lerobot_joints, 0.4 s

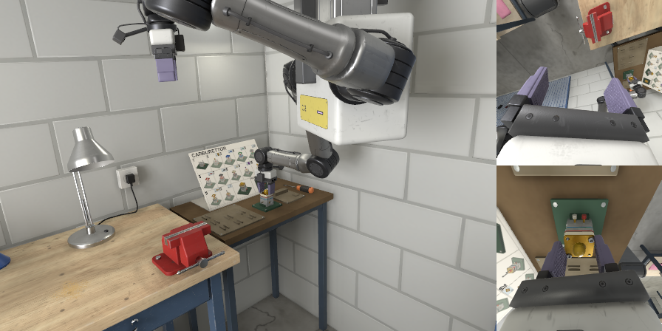R joints -21 15 58 91 26 -91 84, 101 -629 71, 0 0 -100, -65 76 0, 48. L joints 112 13 -86 94 112 -97 84, 448 -30 621, 0 0 -100, 0 -100 0, 94. Torso joints 605. Base. Camera 385 841 618, -13 -95 -27, -99 16 -6
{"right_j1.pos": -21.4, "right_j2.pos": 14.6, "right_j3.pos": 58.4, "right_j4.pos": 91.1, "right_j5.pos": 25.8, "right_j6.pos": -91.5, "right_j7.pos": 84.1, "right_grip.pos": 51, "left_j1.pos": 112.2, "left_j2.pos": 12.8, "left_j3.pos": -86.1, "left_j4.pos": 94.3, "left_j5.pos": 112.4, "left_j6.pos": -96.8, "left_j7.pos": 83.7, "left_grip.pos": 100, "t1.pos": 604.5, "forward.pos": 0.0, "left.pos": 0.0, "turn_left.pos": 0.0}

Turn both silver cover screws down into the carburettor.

{"right_j1.pos": -24.2, "right_j2.pos": 16.5, "right_j3.pos": 55.7, "right_j4.pos": 91.2, "right_j5.pos": 29.0, "right_j6.pos": -90.2, "right_j7.pos": 76.8, "right_grip.pos": 66, "left_j1.pos": 112.3, "left_j2.pos": 12.7, "left_j3.pos": -86.0, "left_j4.pos": 94.2, "left_j5.pos": 112.5, "left_j6.pos": -96.9, "left_j7.pos": 83.7, "left_grip.pos": 100, "t1.pos": 603.3, "forward.pos": 0.1, "left.pos": 0.1, "turn_left.pos": 0.0}
